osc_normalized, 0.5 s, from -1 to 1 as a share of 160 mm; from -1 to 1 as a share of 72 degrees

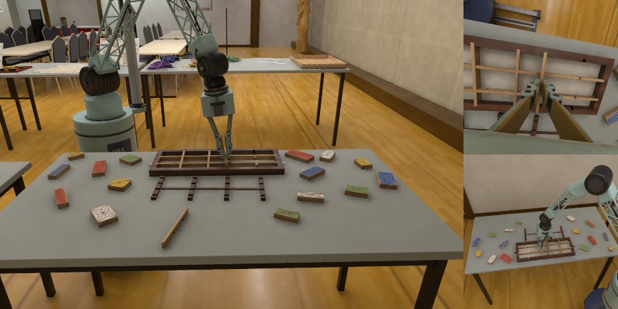R 749 140 54, 8 8 -99, 69 71 12, 7. Base. Camera 1623 -698 585, -65 65 -41, 71 71 0

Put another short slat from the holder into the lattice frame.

[0.024, 0.015, -0.049, -0.063, 0.056, -0.001, 1.00, 0.000, 0.000, 0.000]
